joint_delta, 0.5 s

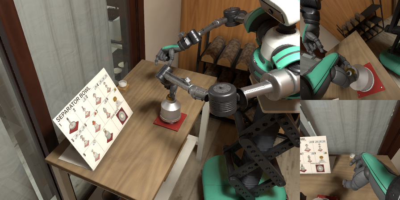R joints 49 70 -58 124 31 -56 113, 515 -202 1036, 37 52 -77, 82 -58 0, 34, tips 16 13 124, 16 80 126, 6 43 74, -10 40 66, -21 39 59. L joints 85 25 -97 80 119 -59 -64, 454 -26 965, 0 0 -100, 30 95 0, 12, tips 22 -29 123, 15 -67 124, 6 -45 63, -10 -43 56, -22 -41 51. Torso joints 338. Base. Camera 493 1097 1846, 5 -78 -63, -100 -6 -2

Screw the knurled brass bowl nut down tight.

R501496499492503502496501t500500500i500500500m500500500r500500500l500500500 L496477509457509462456488t497467486i506535484m500500500r500500500l501500500
